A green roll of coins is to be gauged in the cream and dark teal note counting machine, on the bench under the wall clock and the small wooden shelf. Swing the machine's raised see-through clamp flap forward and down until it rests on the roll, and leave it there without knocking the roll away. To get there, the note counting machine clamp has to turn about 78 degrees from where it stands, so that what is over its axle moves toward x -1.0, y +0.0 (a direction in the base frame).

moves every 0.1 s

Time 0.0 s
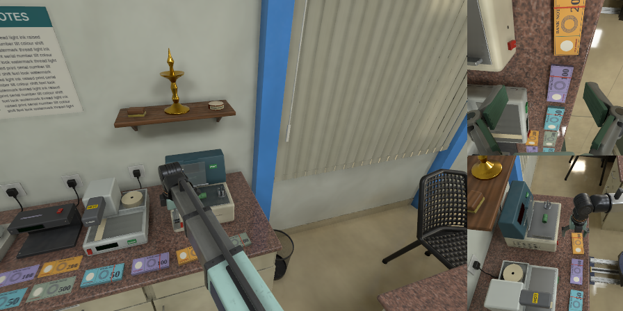C531 R438677414493600501536503407096e455622392

hold
R501495502503496500500
R502488506507490500500
R505477512512481499500
R507468518516473498500
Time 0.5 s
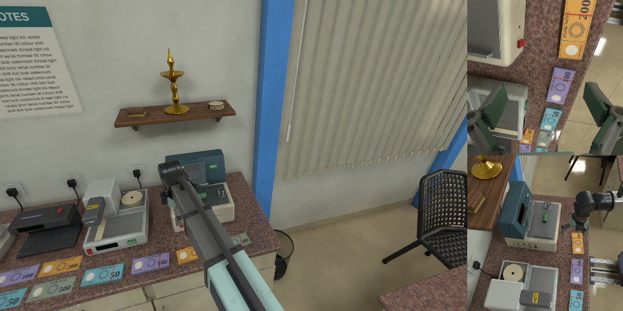C531 R439672416493599509548511413096e455620390

R508462522517467496500
R509459525517464494500
R510460527515464493500
R512462529513464492500
R513465532510465491500
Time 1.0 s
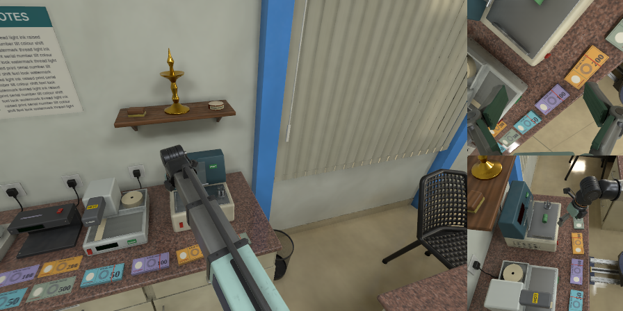C531 R443657426492596526582521447096e459607390

R514468534508465490500
R514472536506465489500
R516476538504465489500
R515481538503466489500
R515486538503468490500
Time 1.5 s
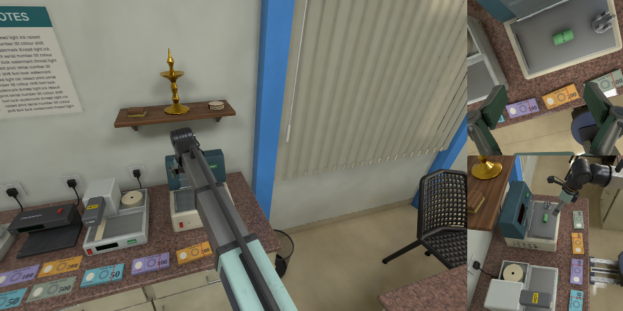C531 R450645442492595530600508501096e464598402

R513492533503473492500
R511496526502480493500
R507499516501487496500
R503499508
hold
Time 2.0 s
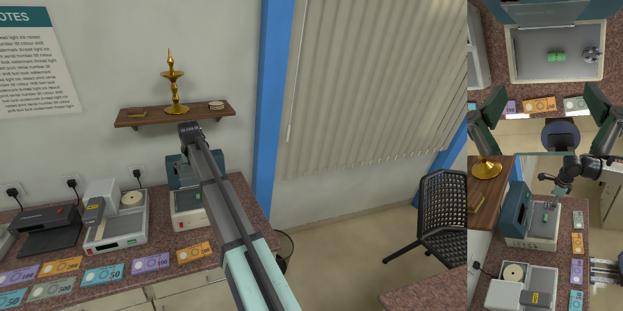C531 R453644451492595530597501525096e467595411

hold
hold
R498498510500500499492
R496496521
R492495535
R490495544500500500500
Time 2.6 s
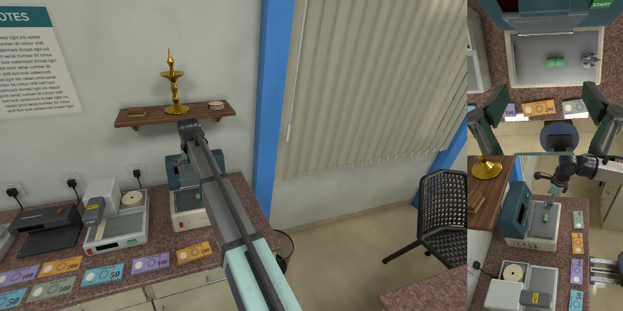C531 R452643456493595529597500525088e466594417

R489498550
R489503551
R489512548
R490520543
R492523531
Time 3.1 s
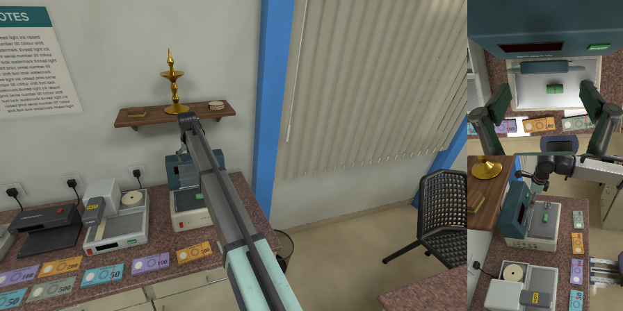C531 R447645476492595529597500525088e461596437

R495521520
hold
R499506503
hold
R500500500500499500476
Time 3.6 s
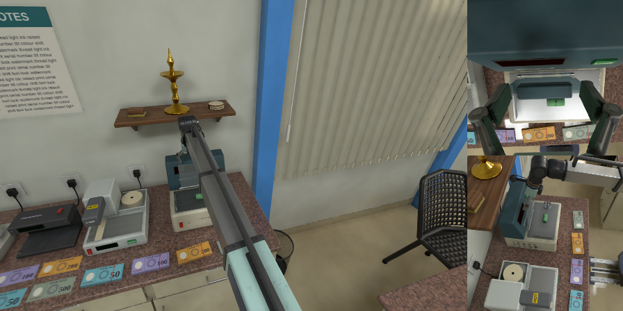C531 R446650482492595530597500525088e460601442

hold
hold
hold
hold
hold
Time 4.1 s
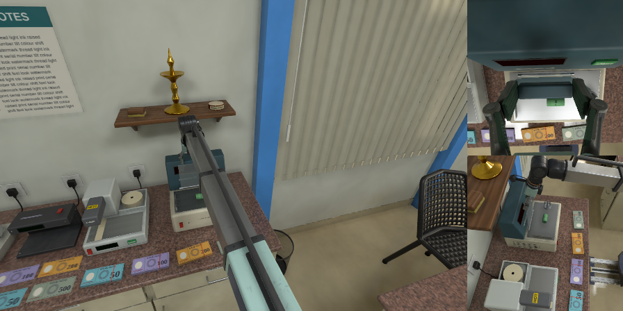C531 R446650482492595529597500526070e460600442

R501501500500500500493
hold
hold
R503501492501500500500
R505501483502500501500
R509504469504500501500
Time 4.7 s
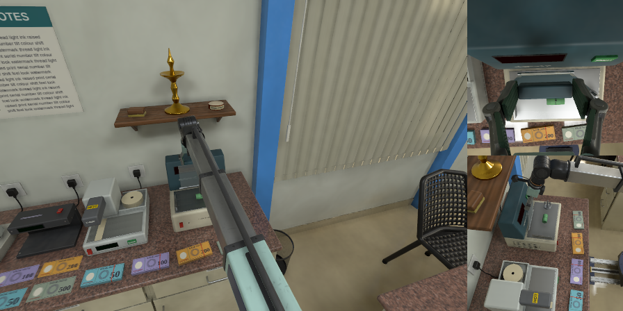C531 R447650479492595532597500525070e460601439

R512508458504500502500
R514515451505499502500
R515521449505500502500
R514529451506500501500
R513534455506500501500
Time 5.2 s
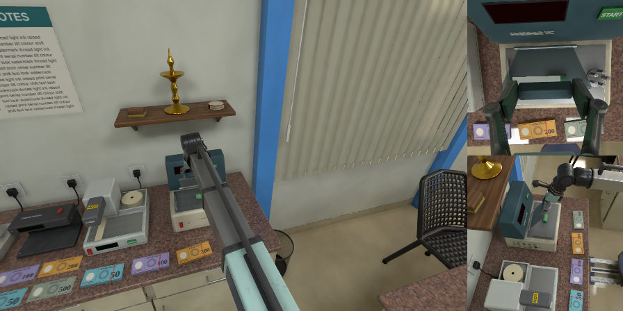C531 R452657459489591540597500526070e467608417

R512540459506500501500
R510543465505500501500
R509542472504500501504
R507539479503500501500
R505532486502500500500
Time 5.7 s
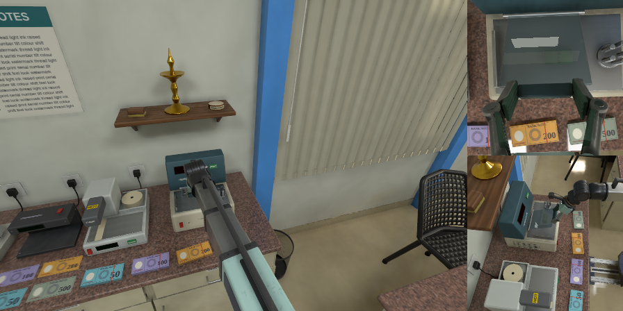C531 R455674447487587548597500525070e473625398

R504526490501500500500
R503520494501500500500
R502515495
R502509497
hold
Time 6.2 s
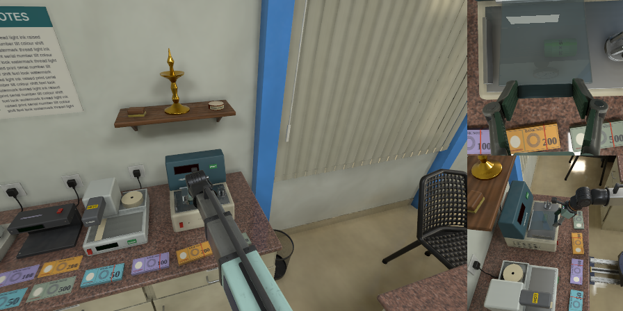C531 R456681445487586550597500525070e474632394

hold
R502503499499500500526
hold
R501502499
hold
R499497500
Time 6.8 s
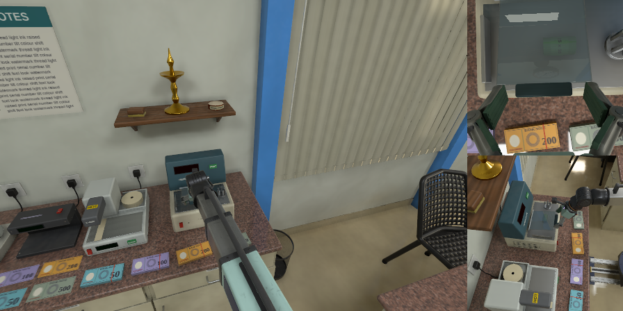C531 R456681444487586549597500525096e474633394

R500496499
R501490496498500499500
R502483490496500499500
R504471483494500498500
R506462477492500498500
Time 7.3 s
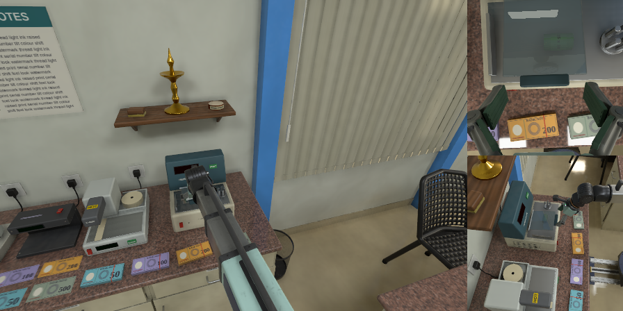C531 R457675441488588545597500525096e474628393

R508455474491500497500
R508455473490500497500
R507460476491500498500
R505467480493500498500
R503479487
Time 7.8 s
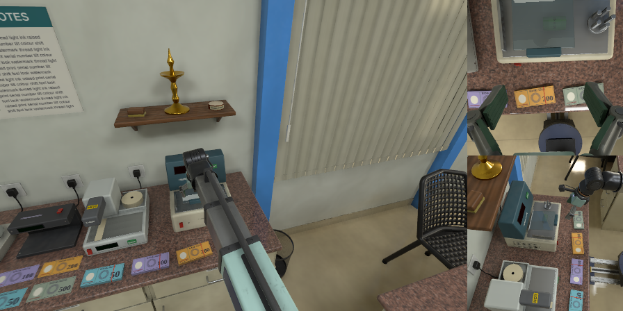C531 R460658431491593534597500525096e475610389

hold
R500498498499500500500
hold
hold
hold
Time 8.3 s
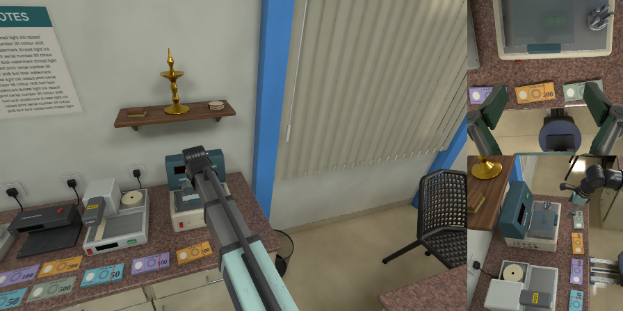C531 R460656430491594533597500525096e475608388

hold
hold
hold
hold
hold
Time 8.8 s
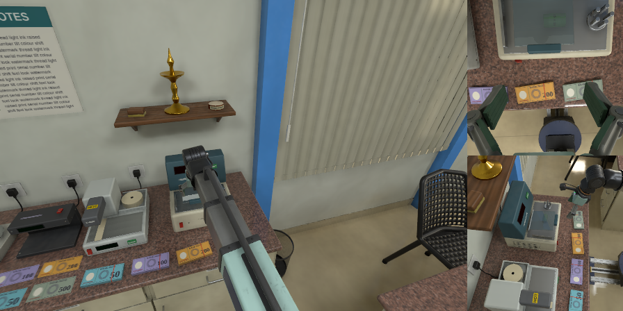C531 R460656430491594533597500525096e475608388

done
